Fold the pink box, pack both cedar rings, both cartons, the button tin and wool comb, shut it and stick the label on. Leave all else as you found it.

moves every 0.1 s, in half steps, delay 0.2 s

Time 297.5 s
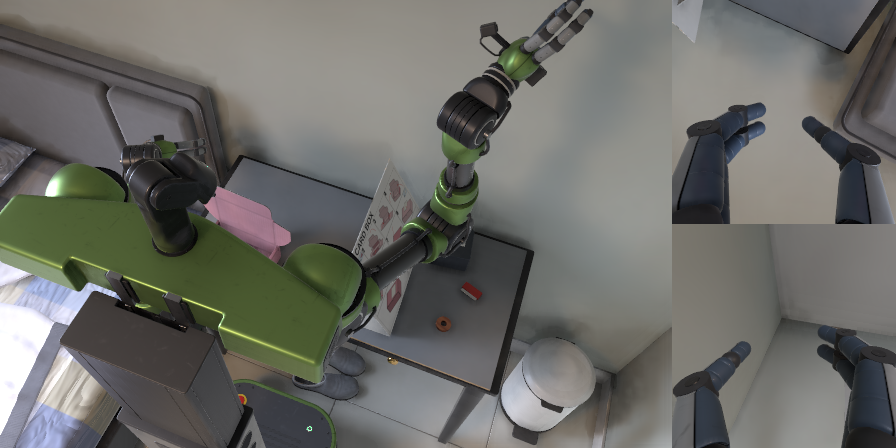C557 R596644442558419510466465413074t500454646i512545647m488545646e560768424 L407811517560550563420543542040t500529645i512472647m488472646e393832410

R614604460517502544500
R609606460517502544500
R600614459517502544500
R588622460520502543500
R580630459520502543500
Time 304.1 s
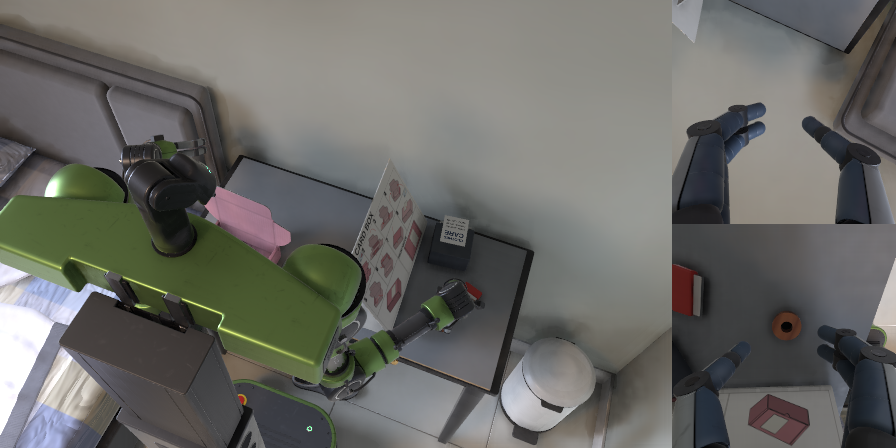C557 R582889429500600500471500404073t500454646i512545647m488545646e504832366 L407811517560550563420543542040t500529645i512472647m488472646e393832410

hold
R498520495t500504500i500496500m500496500
R497540494t500505500i500495500m500495500
R496554491t500505500m500495500
R497552494t500505500i500495500m500495500
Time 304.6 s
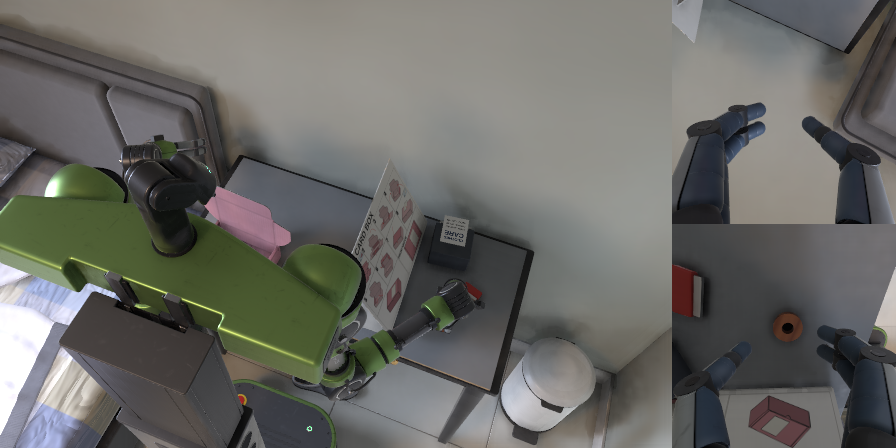C557 R582891429500600500471500404070t500456646i512543647m488543646e504832366 L407811517560550563420543542040t500529645i512472647m488472646e393832410

R497546496t500505500i500495500m500495500
R499540497t500505500i500495500m500495500
R499528497t500505500i500495500m500495500
Rt500505500i500495500m500495500
Rt500505500i500495500m500495500
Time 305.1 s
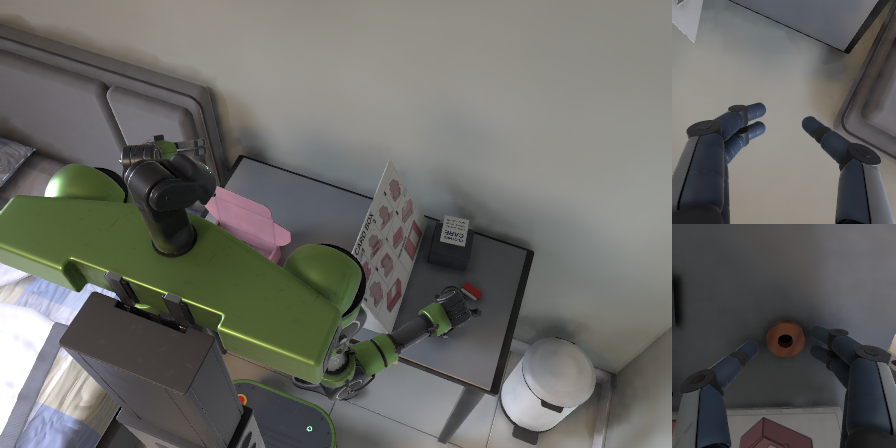C557 R582901428499600500471500404056t500463646i512536647m488536646e504832366 L407811517560550563420543542040t500529645i512472647m488472646e393832410

R498500499t500505500i500495500m500495500
Rt500505500i500495500m500495500
Rt500505500i500494500m500495500
Rt500505500i500494500m500495500
Rt500505500i500494500m500495500
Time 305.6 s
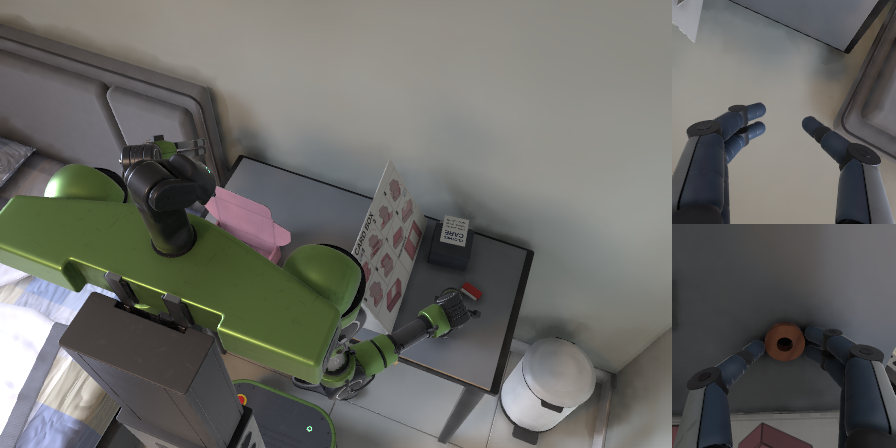C557 R582902428500600500471500404042t500470646i512531647m488529647e504832366 L407811517560550563420543542040t500529645i512472647m488472646e393832410

Rt500501500i500499500m500495500
R500498500t500503499i500497499m500499500
Rt500507498i500494498m500496499
R501496498t500512496i500490497m500494498
R499490497t500509497i500492498m500495498
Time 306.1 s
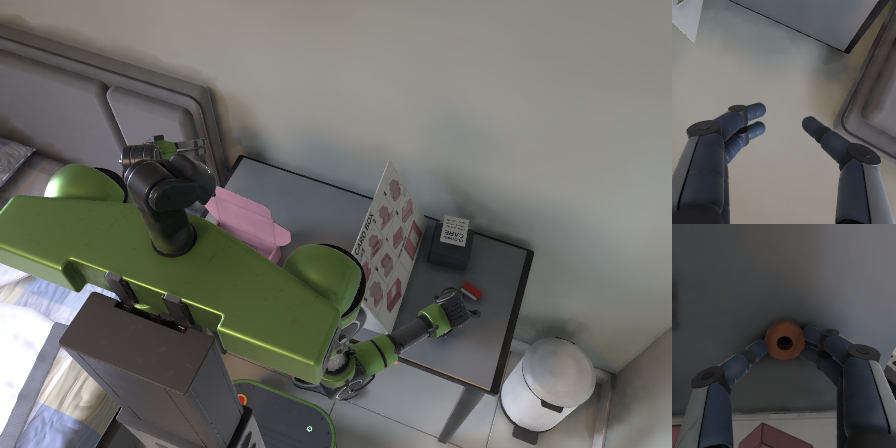C557 R582902428500600500471500404036t500473646i512528647m488525647e505832366 L407811517560550563420543542040t500529645i512472647m488472646e393832410

R499482497t500508498
R498466499i500491498
R498450499
R498434499
R498430499
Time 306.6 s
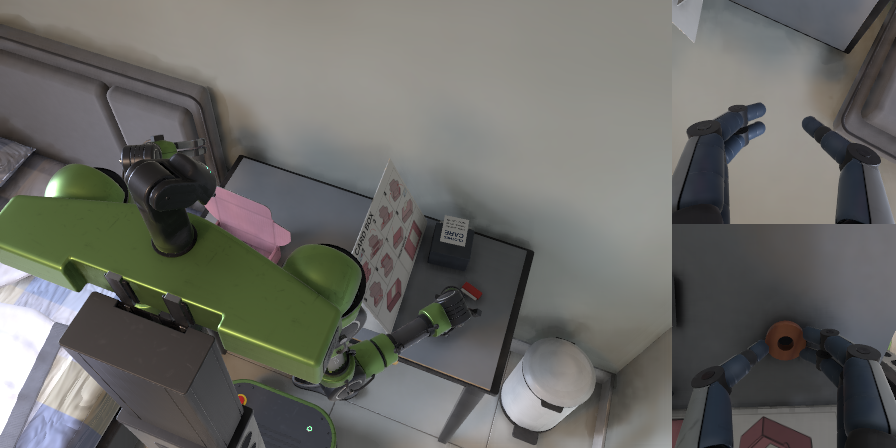C557 R582898428500600500471500404033t500475645i512528647m488524646e504832366 L407811517560550563420543542040t500529645i512472647m488472646e393832410

R499446497
hold
R501488498
hold
hold
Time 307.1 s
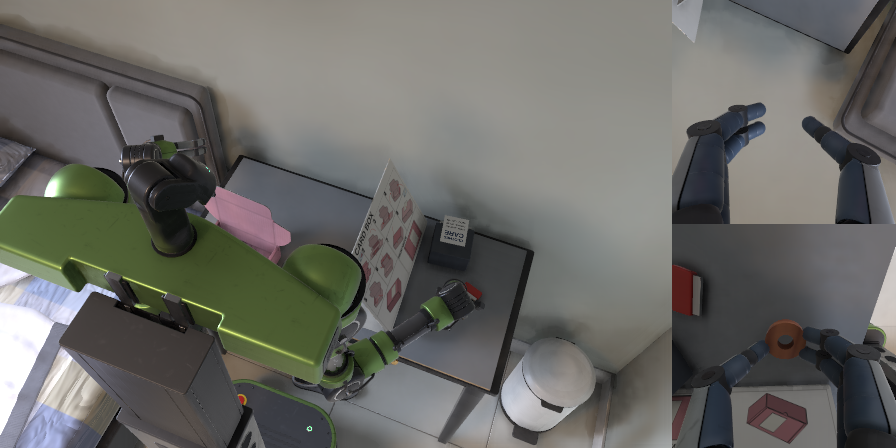C557 R582888428500600500471500404033t500476645i512528647m488523646e503832366 L407811517560550563420543542040t500529645i512472647m488472646e393832410

hold
R471472502499482486500
R445448509499464470500
R423428510496450457500
R416420511497444452500t500508498i500490498
R423416508495444451500t500509498i500489498m500495500
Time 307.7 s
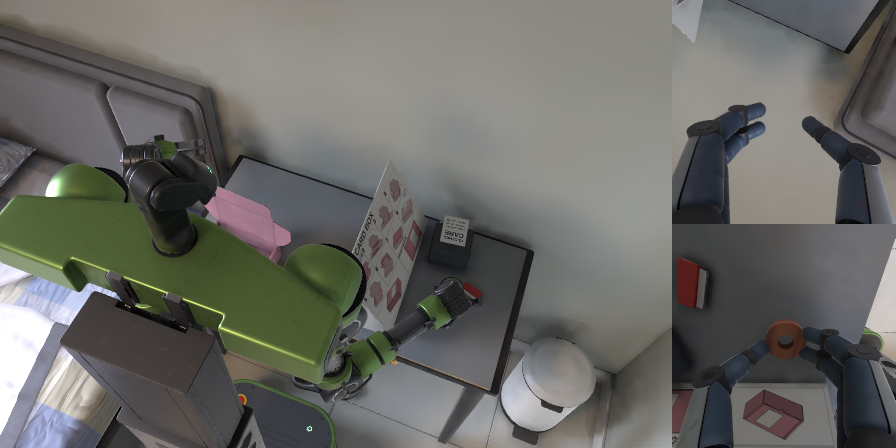C557 R579885429506600500478501402033t500476645i512528647m488523646e500833364 L408811517560550563420543542040t500529645i512472647m488472646e393832410

R432414508495444451500t500510497i500488497m500494499
R442414507495444451500t500511497
R446414507495444451500
R452416508493446450500
R458418509491446450500
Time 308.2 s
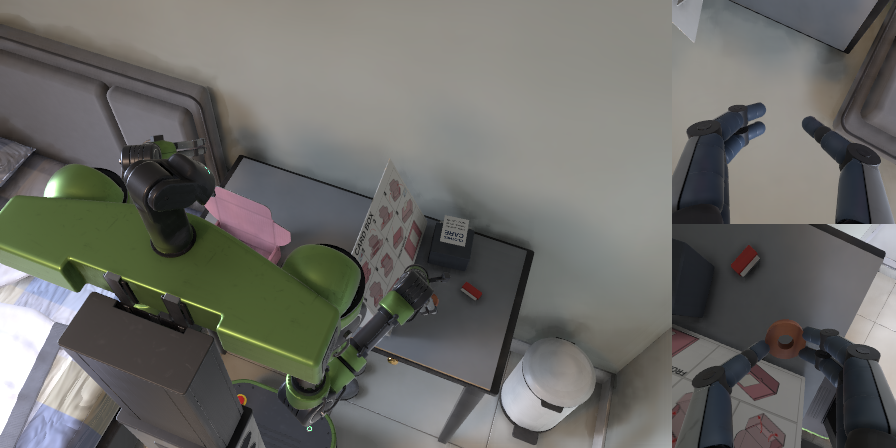C557 R566870431535594504513499401032t500476645i512528647m488523646e486832351 L407811517560550563420543542040t500529645i512472647m488472646e393832410

R465420513491446450500
R469424515490446449500
R471428519489448450500
R471432523489448450500t500508498i500489498m500495499
R472434526487448449500t500510497i500488497
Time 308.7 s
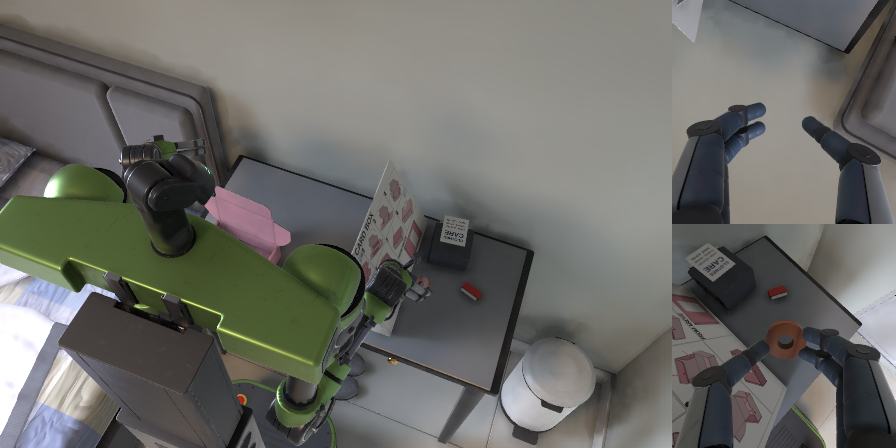C557 R558853433561577518546484413032t500476645i512528647m488523646e481829341 L407811517560550563420543542040t500529645i512472647m488472646e393832410

R473436528488448448500t500509498i500489498
R470440529488448448500t500510497i500488497
R468444533488448448500m500494498
R467448534486448447500t500509497i500489497m500495498
R466450536485450448500t500510497i500488497m500494498
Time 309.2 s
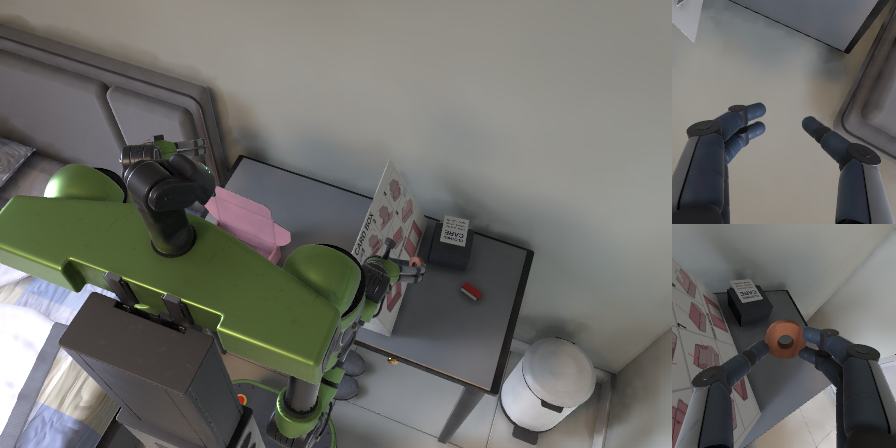C557 R553840439575555538564457436032t500476645i512528647m488523646e482828335 L407811517560550563420543542040t500529645i512472647m488472646e393832410

R462454536485450448500
R456458538485450448500
R454462538485448448500
R451466539485448448500t500509498i500489497m500496499
R447470537485448448500t500510497m500495499
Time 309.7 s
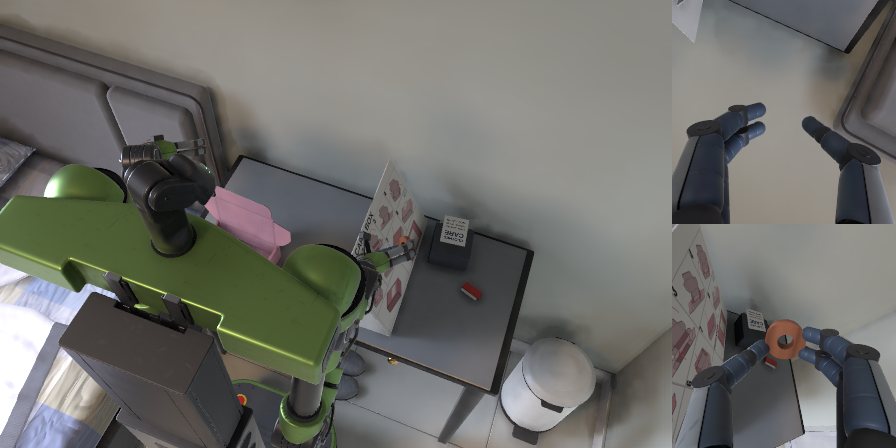C557 R545828448572530562559426467032t500476645i512527647m488523646e484827332 L407811517560550563420543542040t500529645i512472647m488472646e393832410

R444474535485450448500i500488497
R440478533485448448500t500509498i500490497m500496499
R439480532485448448500t500510497i500489497m500495499
R435484530483448447500i500488497m500494499
R433488530483450447500
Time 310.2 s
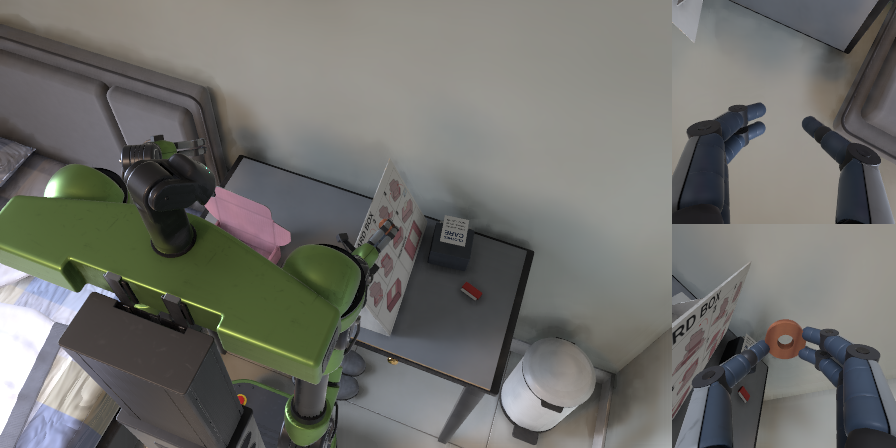C557 R534822456554515583535407494032t500476645i512527647m488523646e487827331 L407811517560550563420543542040t500529645i512472647m488472646e393832410

R431494526483450447500t500509498i500489498m500495499
R431498521485450448500t500510497i500488497
R429502518485448448500t500507498i500491498m500497499
R432504515486450451500
R451504510488464464500
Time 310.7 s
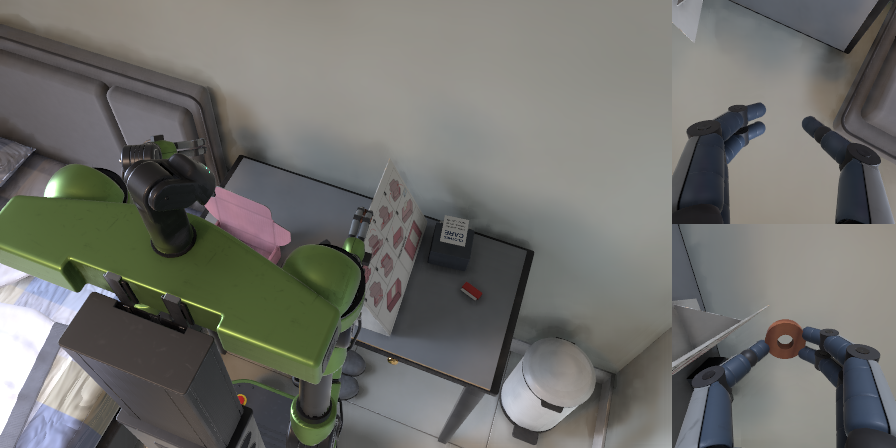C557 R520820463526510596499401511032t500476645i512527647m488522646e491828332 L407811517560550563420543542040t500529645i512472647m488472646e393832410

R472502505
R488500500
hold
hold
hold
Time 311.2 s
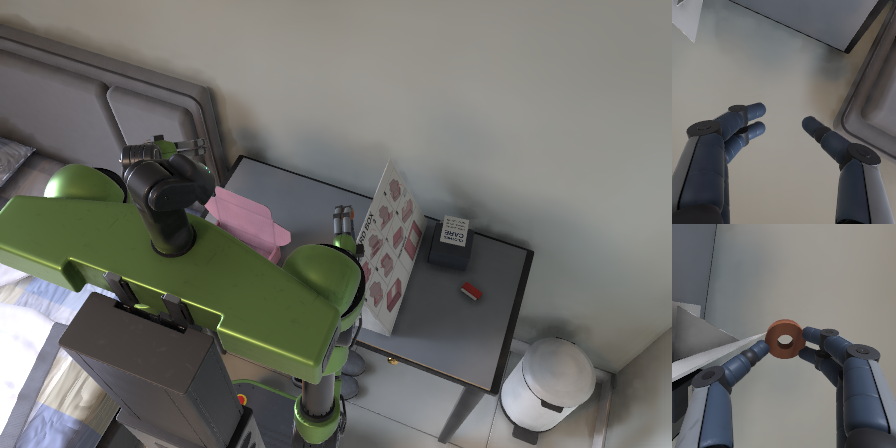C557 R511821465506514599473405515032t500475645i512527647m488523646e493828333 L407811517560550563420543542040t500529645i512472647m488472646e393832410

R478504499495484484500
R456510501491468467500
R437516502486456456500
R431518501484450450500
R431522496483450447500
R433524493483448447500
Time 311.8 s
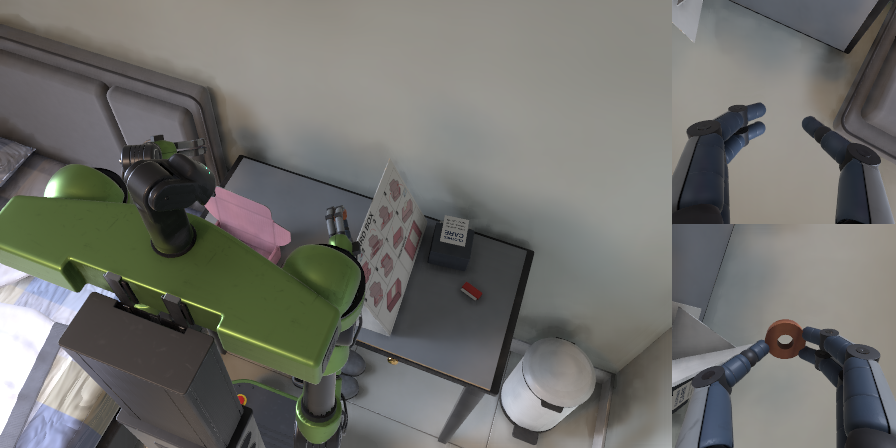C557 R505822466495518598459410514032t500475645i512527647m488523646e494828333 L407811517560550563420543542040t500529645i512472647m488472646e393832410

R437526490483448447500
R438528489482448449500
R440530485482448449500
R442532482484448450500
R445532479485448448500
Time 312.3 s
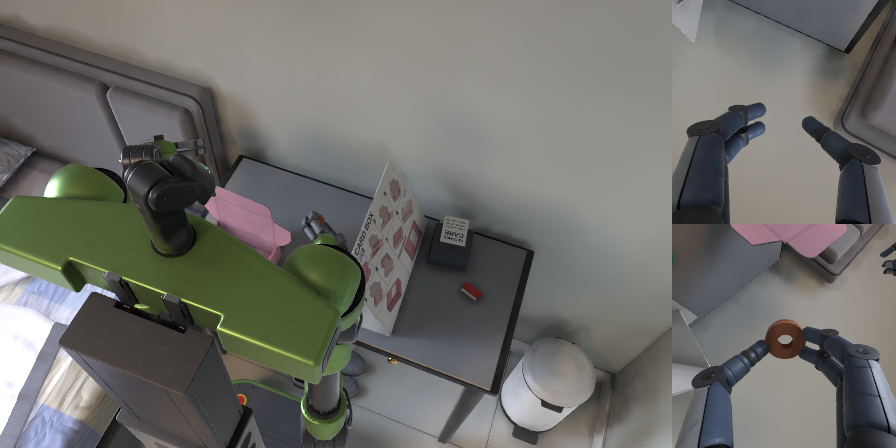C557 R491827465471535589426432503032t500475645i512527647m488523646e497829336 L407811517560550563420543542040t500529645i512472647m488472646e393832410

R447530475485448448500
R450530475485450448500
R453530474485450448500
R454532472485448448500
R456530471485448448500
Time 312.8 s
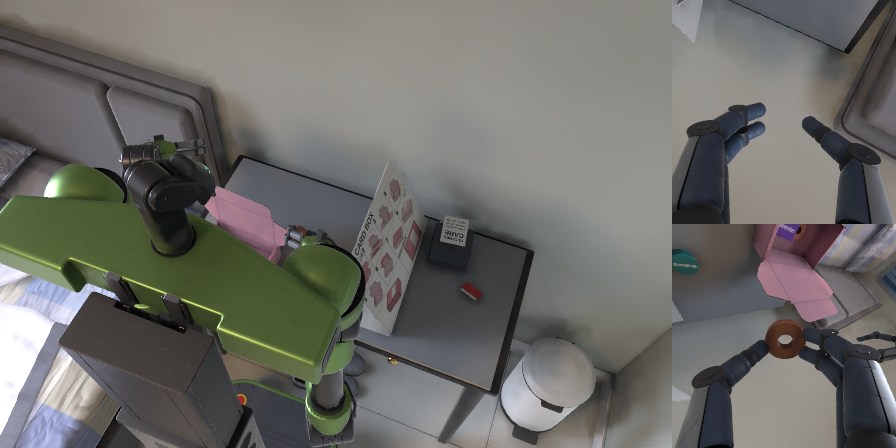C557 R481834461459555573411458481032t500475645i512527647m488523646e500830339 L407811517560550563420543542040t500529645i512472647m488472646e393832410

R456526471487446449500
R455524470487446449500
R453522469489446450500
R450522470489446450500
R443520471490444451500
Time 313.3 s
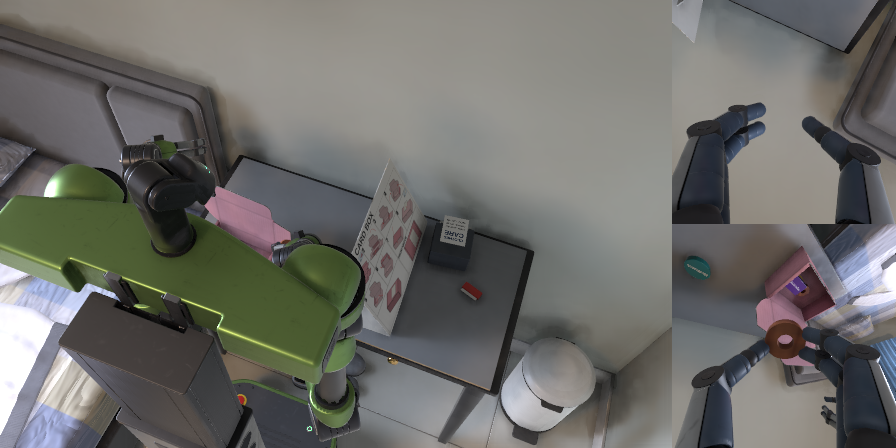C557 R471841455461578549415490449032t500475645i512527647m488523646e502831343 L407811517560550563420543542040t500529645i512472647m488472646e393832410

R434518470491442454500
R413520472494440458500
R390524476495440463500
R372538491493448471500
R363552511491458479500
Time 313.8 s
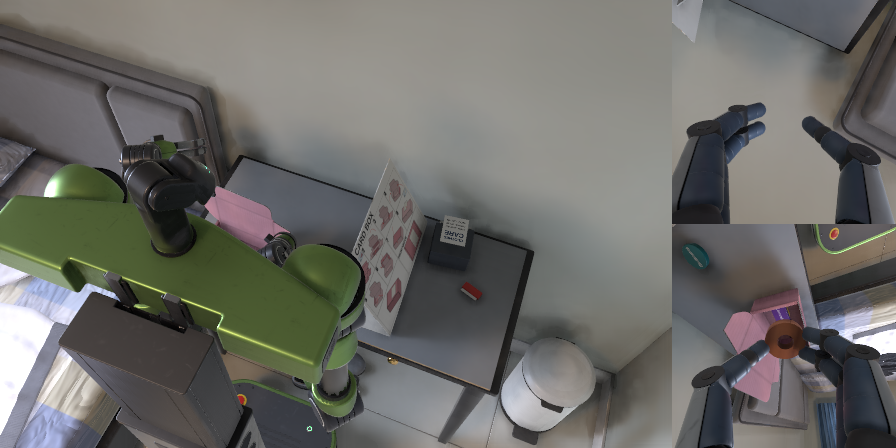C557 R459846449475592531441510420032t500475645i512527647m488523646e503832350 L407811517560550563420543542040t500529645i512472647m488472646e393832410

R372568541488476484500t500508498i500490497m500496499
R388578571484488487500t500509498i500489497m500495499
R413584600481502485500t500510497i500488496m500494498
R436584620479510484500i500488497
R463578637476516482500
